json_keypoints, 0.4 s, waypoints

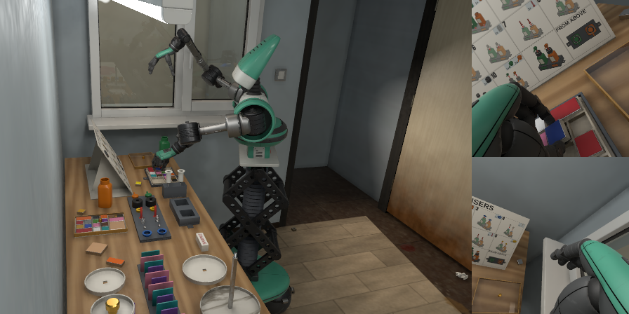R 501 -202 522, 0 0 -100, 100 -1 0, 96, tips 15 -12 123, 21 106 124, 4 106 125, -13 107 122, -28 104 102. L 488 -71 36, 24 -3 -97, -91 -35 -21, 12, tips 15 -29 124, 15 -67 125, 7 -45 63, -10 -42 57, -22 -42 51. Base. Camera 170 1983 933, -4 -93 -36, -100 1 9
{"right": {"points": [501.1, -202.0, 642.1, 442.8, -201.6, 522.2, 558.8, -202.6, 521.9], "thumb": [15.0, -12.1, 123.1], "index": [21.1, 105.7, 124.2], "middle": [4.0, 106.3, 125.3], "ring": [-12.5, 106.7, 121.6], "little": [-28.1, 104.4, 102.2]}, "left": {"points": [459.9, -67.5, 152.9, 473.8, -77.0, 33.0, 502.9, -65.7, 39.7], "thumb": [15.4, -28.6, 123.8], "index": [15.3, -66.6, 125.0], "middle": [6.6, -44.5, 63.1], "ring": [-10.4, -42.1, 56.6], "little": [-21.8, -41.6, 51.5]}, "base": [0.0, 0.0, 0.000]}

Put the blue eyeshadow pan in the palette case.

{"right": {"points": [500.9, -201.8, 642.2, 442.6, -201.4, 522.3, 558.6, -202.4, 522.1], "thumb": [14.9, -12.0, 123.1]}, "left": {"points": [460.1, -67.7, 151.2, 479.4, -75.0, 32.6, 497.6, -68.0, 36.8], "thumb": [15.4, -30.7, 123.8], "index": [15.3, -63.7, 125.0], "middle": [6.6, -44.6, 63.1], "ring": [-10.4, -43.0, 55.6], "little": [-21.4, -41.6, 51.3]}, "base": [-0.1, 0.1, 0.000]}
